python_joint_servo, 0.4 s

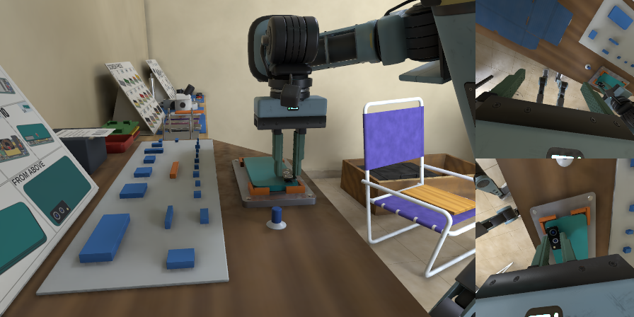R joints 105 55 -74 131 83 -97 -1, 398 -222 39, 0 1 -100, 97 -26 -1, 21. L joints 140 19 -74 86 -75 112 -108, 500 73 284, 0 0 -100, 0 -100 0, 110. Torso joints 320. Base. Camera 669 261 226, -33 -90 -30, -94 35 -1
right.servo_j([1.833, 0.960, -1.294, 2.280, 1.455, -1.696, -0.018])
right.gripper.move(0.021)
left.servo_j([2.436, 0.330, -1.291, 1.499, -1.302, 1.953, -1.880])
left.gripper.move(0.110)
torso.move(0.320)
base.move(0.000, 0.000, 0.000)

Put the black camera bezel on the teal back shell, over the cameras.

right.servo_j([1.828, 0.959, -1.298, 2.282, 1.443, -1.692, -0.016])
right.gripper.move(0.017)
